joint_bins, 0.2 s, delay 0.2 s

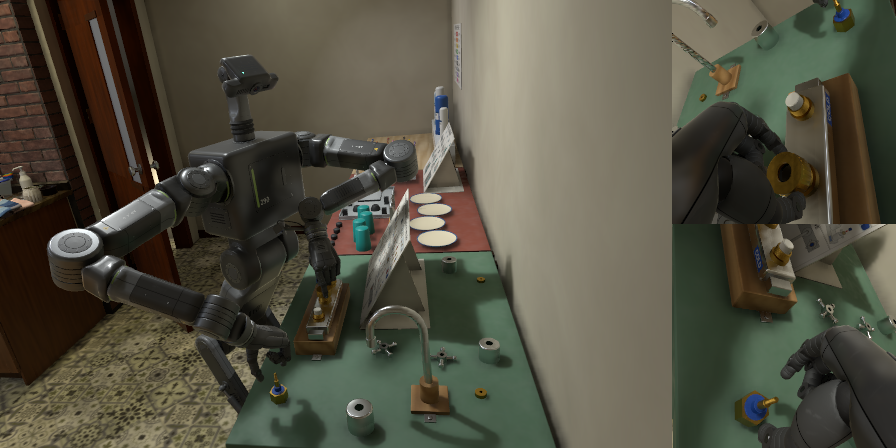R joints 45 85 -71 109 116 -50 -75, 313 -341 86, 0 0 -100, 19 98 0, 31, tips 15 15 124, 15 78 125, 6 43 74, -10 40 66, -21 39 60. L joints 86 12 -119 137 -154 77 -80, 232 -36 110, 0 0 -100, -77 64 0, 23, tips 14 -23 124, 14 -76 126, 7 -45 63, -10 -43 56, -22 -42 51. Torso joints 374. Base. Camera 979 -911 747, -57 74 -36, 81 57 -11

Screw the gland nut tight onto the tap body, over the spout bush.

128 128 128 128 128 128 128 82 128 128 128 128 128 128 128 128 128 128 128 128 128 128 128 120 105 138 107 166 169 196 81 128 129 128 128 127 128 128 129 133 128 130 131 128 128 131 128 128 128 128
